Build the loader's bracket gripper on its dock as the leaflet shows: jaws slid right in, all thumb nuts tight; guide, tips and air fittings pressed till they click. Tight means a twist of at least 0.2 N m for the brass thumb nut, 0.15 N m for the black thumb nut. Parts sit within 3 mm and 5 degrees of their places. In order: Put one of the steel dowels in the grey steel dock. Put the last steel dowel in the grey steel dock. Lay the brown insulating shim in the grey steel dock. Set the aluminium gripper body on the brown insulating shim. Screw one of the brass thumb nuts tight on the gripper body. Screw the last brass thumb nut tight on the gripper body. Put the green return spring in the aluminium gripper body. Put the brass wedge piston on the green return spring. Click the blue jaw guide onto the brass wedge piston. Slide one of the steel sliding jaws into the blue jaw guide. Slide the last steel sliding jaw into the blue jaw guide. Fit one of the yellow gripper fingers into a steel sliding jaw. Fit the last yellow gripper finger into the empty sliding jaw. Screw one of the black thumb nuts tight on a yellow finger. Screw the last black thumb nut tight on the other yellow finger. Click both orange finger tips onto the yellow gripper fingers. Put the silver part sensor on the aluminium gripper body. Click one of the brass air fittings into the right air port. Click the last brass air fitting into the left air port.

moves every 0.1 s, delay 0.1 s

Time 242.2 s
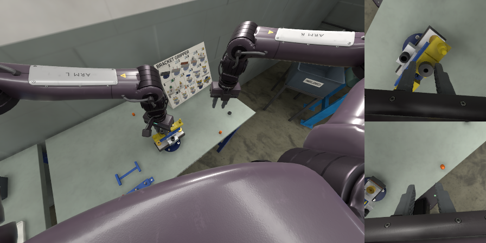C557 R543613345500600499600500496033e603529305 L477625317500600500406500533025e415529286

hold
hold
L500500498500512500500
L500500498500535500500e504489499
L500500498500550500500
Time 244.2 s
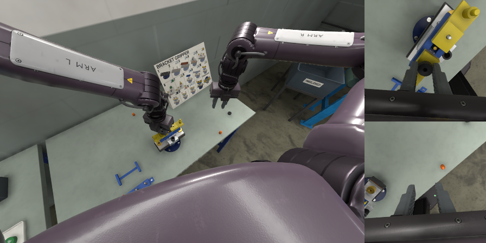C557 R543613345500600499600500496033e603529305 L477626317500600501584500446024e432505280

L500499498499555499500e502501501
L500499498500555500500e501502501
L500499498500555500500e500503502
L500499498500555500500e502502501
L500499498500556500500e502501501
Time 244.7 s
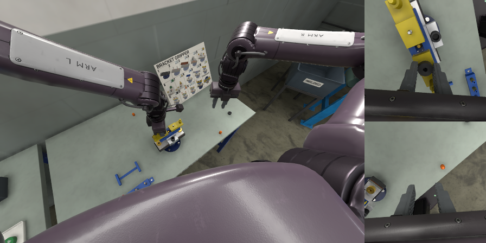C557 R543613345500600499600500496033e603529305 L477626317500600500496500400024e433504279

L499499498500555500500e504500501
L500499498500556500500e503500501
L499499498500557500500
L499500498500544500500
L499500499500521501500
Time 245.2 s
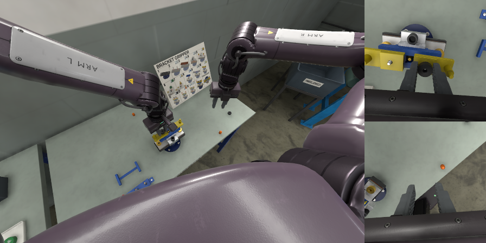C557 R543613345500600499600500496033e603529306 L477626317500600500414500449024e435503279

hold
hold
L499499499500501500510
hold
hold
hold
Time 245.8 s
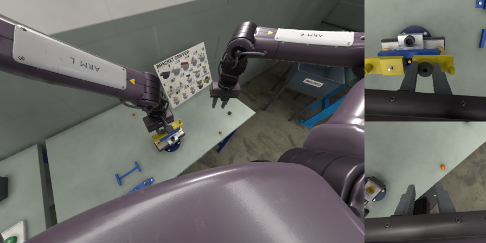C557 R543613345500600499600500496033e603529306 L477626317500600500413500450033e436502278

hold
L499500498
hold
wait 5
L499500500
hold
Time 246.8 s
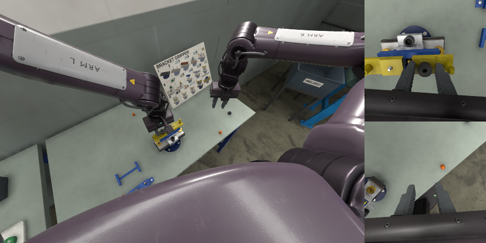C557 R543613345500600499600500496033e603529306 L477626317500600500413500451033e437502278

L500499499
hold
R500500499500499500500 L499497498
R505506503500494500500 L499488498
R511513507501487500505 L498479498500499499500
R518521513501480500500 L490477497500489499500
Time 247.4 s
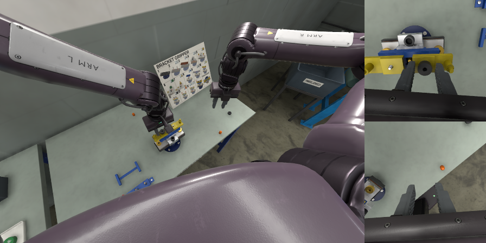C557 R546616347500600500600500506033e604530305 L477621317500600500413500450033e435500276

R523528518500474500500 L482480495500478500500
R527533521500469500500 L475488494500471500500
R529535523501466500500 L471494493500467500500e468506495
R530536523501465500500e499517505 L470497492499465500500e464512496
R530536523501464500500e497521507 L470498493499465500500e463516495
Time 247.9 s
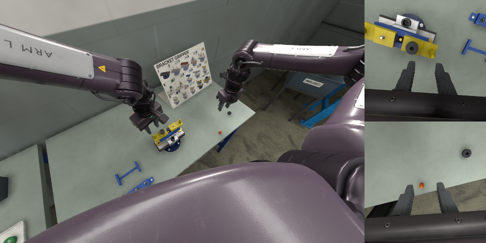C557 R559633358500600499583500555038e604537307 L465615315500600500446500416033e419500271

R531537523501465501500e495522508 L470498492500465500500e464517493
R530536523501465501500e492521510 L471498492500464500500
R527533521501467500500e487518512 L471498492500465500500e471514489
R524530519501471500500e485517513 L471498493500465500500e470518488
R518524514501478500500e487515512 L470498493500465500500
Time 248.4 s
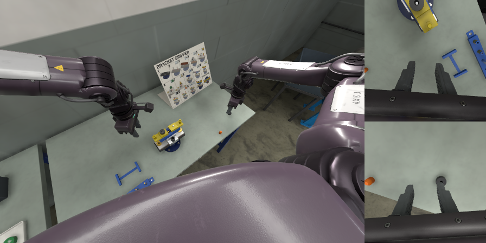C557 R576653371499600499533501594038e599547312 L449614311501600500512500401033e399508264

R512518509501485500500e489513508 L470498492500465500500
R506511503501492500500 L470498492500465501500e476517486
R501505499 L471498492499465501500e477519486
L470498492499465500500
L470497493500465500500
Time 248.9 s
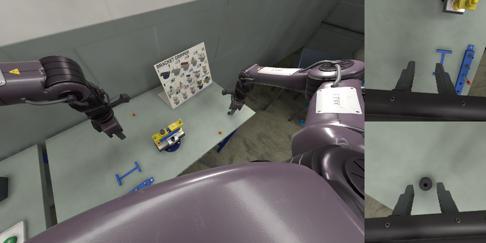C557 R581661375499600500514500599038e597551313 L431613307501600500577499436033e387515253

L471498493500465500500
L471498493500465500500
L470498493500465501500
L470498493500465501500e491506484
L471498492500465500500e492505483
